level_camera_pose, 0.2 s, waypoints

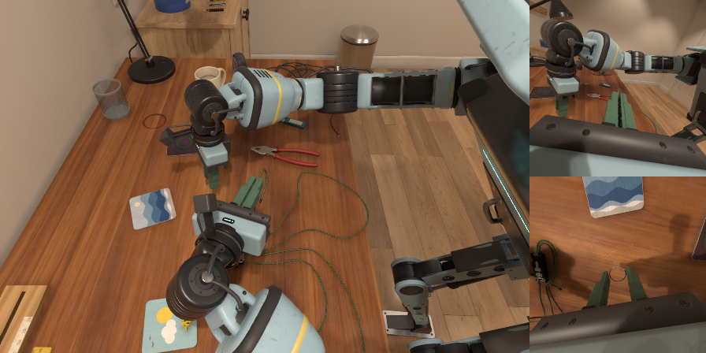R -131 603 523, -7 100 -6, -42 3 91, 30. L -20 452 375, 35 10 93, 94 0 -35, 3. Camera 667, 0 75 66, 100 1 0
R467651381493600494458503591030 L495613344535510593594500465003

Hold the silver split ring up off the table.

R472649379485598485452506587027 L495613344535510593594500465005
